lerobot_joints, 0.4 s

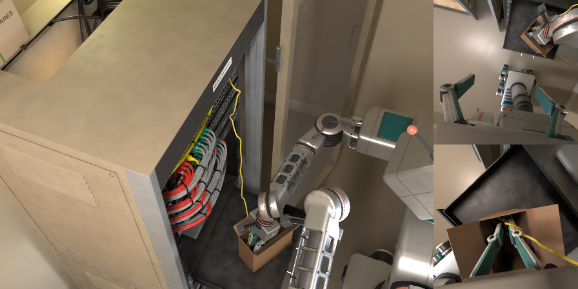R joints 98 1 -99 81 108 -87 -133, 575 91 115, 15 12 -98, 86 -50 7, 15. L joints 134 45 -75 119 -102 141 -150, 357 218 468, 0 0 -100, 0 -100 0, 144. Torso joints 210. Camera 319 782 1645, 29 -54 -79, -91 -41 -6
{"right_j1.pos": 98.2, "right_j2.pos": 0.6, "right_j3.pos": -98.6, "right_j4.pos": 80.5, "right_j5.pos": 108.5, "right_j6.pos": -87.3, "right_j7.pos": -133.2, "right_grip.pos": 10, "left_j1.pos": 133.5, "left_j2.pos": 45.1, "left_j3.pos": -74.8, "left_j4.pos": 118.7, "left_j5.pos": -101.9, "left_j6.pos": 141.2, "left_j7.pos": -149.8, "left_grip.pos": 100, "t1.pos": 210.0}

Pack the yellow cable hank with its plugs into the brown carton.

{"right_j1.pos": 110.9, "right_j2.pos": 4.7, "right_j3.pos": -97.9, "right_j4.pos": 96.5, "right_j5.pos": 106.5, "right_j6.pos": -90.4, "right_j7.pos": -119.5, "right_grip.pos": 28, "left_j1.pos": 133.6, "left_j2.pos": 45.1, "left_j3.pos": -74.8, "left_j4.pos": 118.7, "left_j5.pos": -101.9, "left_j6.pos": 141.2, "left_j7.pos": -149.8, "left_grip.pos": 100, "t1.pos": 209.8}
